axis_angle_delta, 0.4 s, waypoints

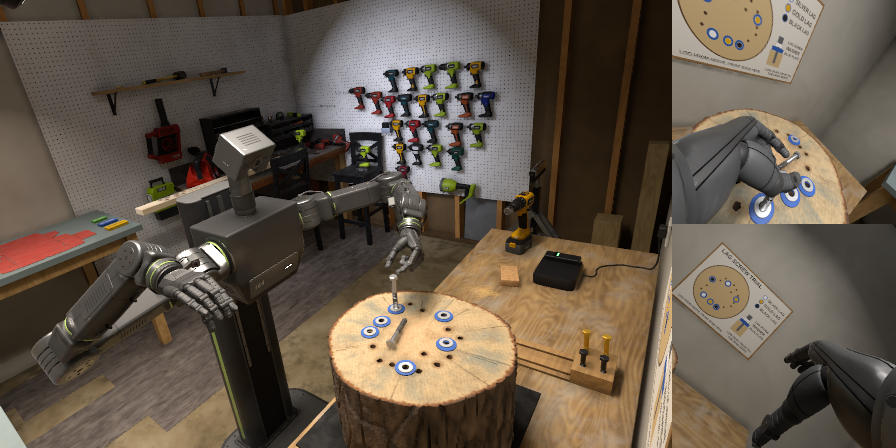R 420 -370 1190, 64 0 -77, 77 0 64, 81, tips 13 -10 103, 18 89 104, 3 90 105, -11 90 102, -24 88 86. L 488 67 1077, -26 -84 -48, -96 25 8, 12, tips 13 -22 104, 13 -56 105, 5 -36 62, -8 -34 55, -18 -33 50. Base. Camera 953 -665 1566, -60 70 -38, 78 61 -12

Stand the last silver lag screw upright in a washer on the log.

right position: 0.0 0.0 0.0; thumb: 0.0 0.0 0.0
left position: 1.5 -3.3 0.9; rotation: 0.94 -0.10 0.31 18.5; gripper: 0.0; thumb: 0.0 -0.3 0.0; index: 0.0 0.3 0.0; middle: 0.0 0.0 0.0; ring: -0.1 0.0 0.0; little: 0.0 -0.1 0.0
